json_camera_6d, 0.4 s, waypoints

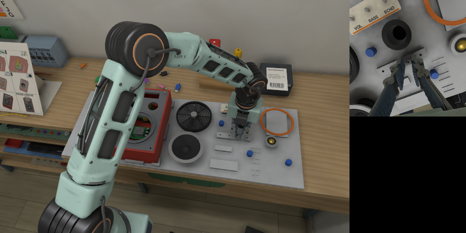R 228 58 925, 9 56 82, 93 24 -27, 17. Base. Camera 862, -9 -56 -82
{"arm": {"position": [0.228, 0.058, 0.925], "rotation": [0.350, -0.790, 0.504, 0.932, 0.241, -0.270], "gripper": 0.017}, "base": [0.000, 0.000, 0.000]}

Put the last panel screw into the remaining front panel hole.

{"arm": {"position": [0.229, 0.061, 0.929], "rotation": [0.350, -0.790, 0.504, 0.932, 0.241, -0.270], "gripper": 0.017}, "base": [0.000, 0.000, 0.000]}
